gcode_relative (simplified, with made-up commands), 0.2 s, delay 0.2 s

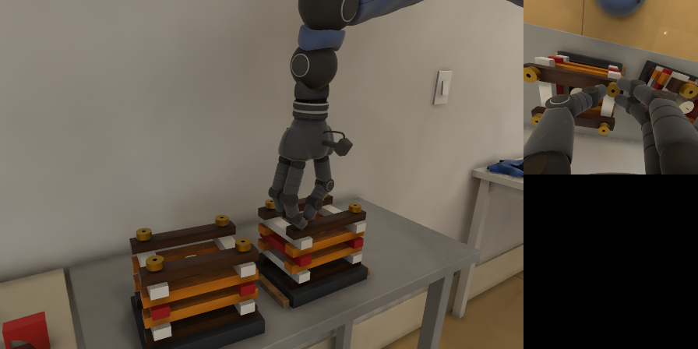R 616 -146 180, 1 0 -100, 15 99 1, 13, tips 0 -18 176, 15 19 178, -15 17 178. Base. Camera 261 379 456, 63 -72 -31, -75 -66 2

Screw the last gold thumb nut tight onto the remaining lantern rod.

G91 G1 X-0.9 Y1.0 Z-0.1 A0.0 B0.0 C-20.5 S0.5
M100 (thumb) 0.0 -1.6 0.8
M100 (middle) 0.0 1.1 0.1
